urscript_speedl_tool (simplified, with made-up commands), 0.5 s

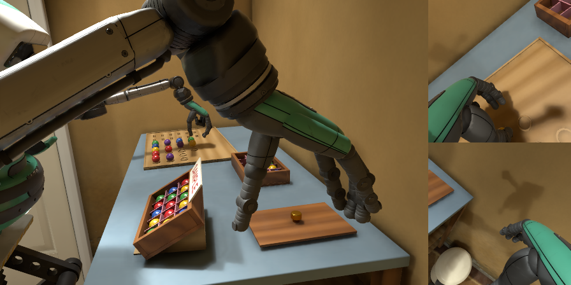R 77 161 285, 0 100 0, 97 0 23, 96, tips 15 -12 123, 21 106 124, 4 106 125, -13 107 122, -28 104 102. L -83 304 1205, -16 99 -4, -97 -17 -18, 38, tips 15 -20 125, 24 -74 126, 6 -74 126, -10 -40 66, -21 -39 59. Base. Camera 377, -1 28 96, 100 5 0

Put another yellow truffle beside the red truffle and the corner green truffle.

right: speedl(in_tool([0.000, 0.000, 0.000, 0.00, 0.00, 0.00]), a=5)
right: rq_move(0)
right: set_thumb([0.000, 0.000, 0.000])
right: set_index([0.000, 0.000, 0.000])
right: set_middle([0.000, 0.000, 0.000])
right: set_ring([0.000, 0.000, 0.000])
right: set_little([0.000, 0.000, 0.000])
left: speedl(in_tool([-0.062, 0.031, 0.029, -0.06, 0.01, -0.01]), a=5)
left: rq_move(152)
left: set_thumb([0.000, 0.000, 0.000])
left: set_index([0.000, 0.000, 0.000])
left: set_middle([0.000, 0.000, 0.000])
left: set_ring([0.000, 0.000, 0.000])
left: set_little([0.000, 0.000, 0.000])
set_base([0.000, 0.000, 0.000])
